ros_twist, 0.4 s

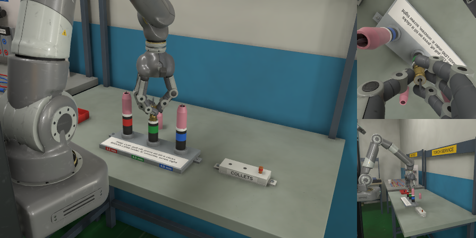R 494 107 148, 0 0 -100, -80 60 0, 15, tips 0 -15 174, 30 5 173, 0 24 179, -30 5 173. Camera -243 -601 570, 70 58 -41, 65 -76 3

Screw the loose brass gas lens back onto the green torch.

twist: {linear: {x: -0.006, y: -0.005, z: 0.002}, angular: {x: -0.01, y: 0.01, z: -1.57}}
gripper: {position: 0.000}
thumb: {thumb_x: 0.000, thumb_y: -0.004, thumb_z: 0.009}
index: {index_x: 0.000, index_y: -0.003, index_z: 0.002}
middle: {middle_x: 0.000, middle_y: -0.012, middle_z: -0.005}
ring: {ring_x: 0.000, ring_y: -0.003, ring_z: 0.002}
